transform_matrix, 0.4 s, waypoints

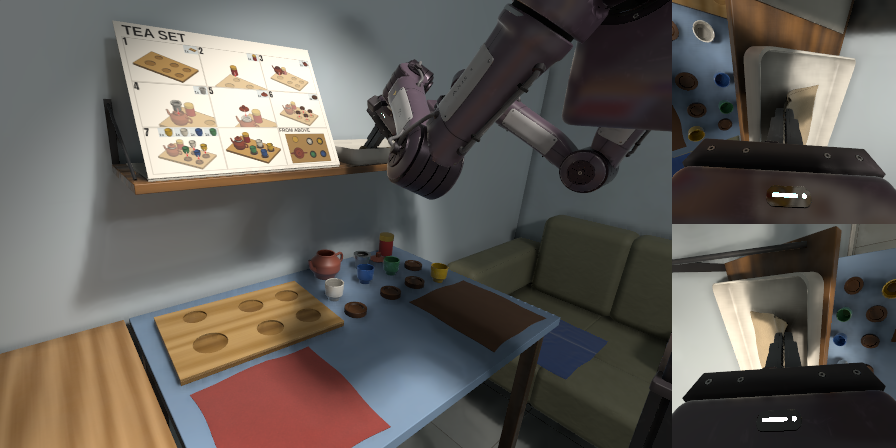R 615 -176 399, 62 1 -79, -79 -1 -62, 2. L 614 20 399, 62 1 -78, 78 1 62, 2. Base. Camera -109 695 502, 74 -59 -31, -61 -79 5
right matrix: 0.010 -0.786 0.619 0.615 -1.000 -0.007 0.006 -0.176 0.000 -0.619 -0.786 0.399; gripper: 0.002
left matrix: -0.009 0.784 0.621 0.614 1.000 0.006 0.008 0.020 0.003 0.621 -0.784 0.399; gripper: 0.002
base: 0.000 0.000 0.000

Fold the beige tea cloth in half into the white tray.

right matrix: 0.010 -0.787 0.617 0.615 -1.000 -0.009 0.005 -0.176 0.002 -0.617 -0.787 0.399; gripper: 0.013
left matrix: -0.010 0.785 0.620 0.613 1.000 0.005 0.010 0.020 0.004 0.620 -0.785 0.399; gripper: 0.013
